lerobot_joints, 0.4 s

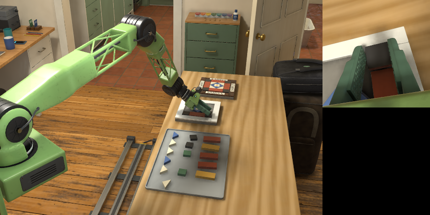R joints -10 78 71 -87 50 -39, 1112 6 872, 43 -70 -56, -85 -52 0, 33. Torso joints 899. Base. Camera -309 -1047 1886, 62 61 -49, 70 -71 -1
{"j1.pos": -10.5, "j2.pos": 77.9, "j3.pos": 70.7, "j4.pos": -87.1, "j5.pos": 50.4, "j6.pos": -38.7, "grip.pos": 32, "t1.pos": 898.5, "forward.pos": 0.0, "left.pos": 0.0, "turn_left.pos": 0.0}

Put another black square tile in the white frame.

{"j1.pos": -10.5, "j2.pos": 78.6, "j3.pos": 70.3, "j4.pos": -87.2, "j5.pos": 50.4, "j6.pos": -38.5, "grip.pos": 27, "t1.pos": 898.5, "forward.pos": 0.1, "left.pos": 0.0, "turn_left.pos": 0.0}
